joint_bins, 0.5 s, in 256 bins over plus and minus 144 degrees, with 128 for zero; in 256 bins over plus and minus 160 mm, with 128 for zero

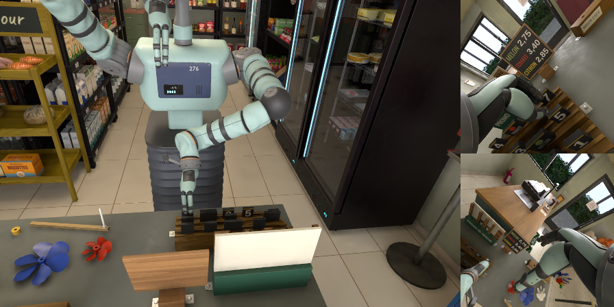R joints 140 55 -85 103 -109 104 -135, 404 -42 540, 0 0 -100, 100 0 0, 81, tips 13 -10 103, 18 89 104, 3 90 105. L joints 89 26 -104 111 59 -99 152, 440 -1 109, 20 0 -98, -98 0 -20, 16, tips 13 -25 104, 18 -53 105, 3 -54 105. Torso joints 302. Base. Camera 1074 8 701, -83 15 -53, 14 99 5

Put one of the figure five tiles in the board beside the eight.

128 128 128 128 128 128 128 255 128 128 128 128 128 128 128 128 128 127 127 128 127 127 128 128 51 128 128 128 128 128 128 128 128 128 128 128 128 128
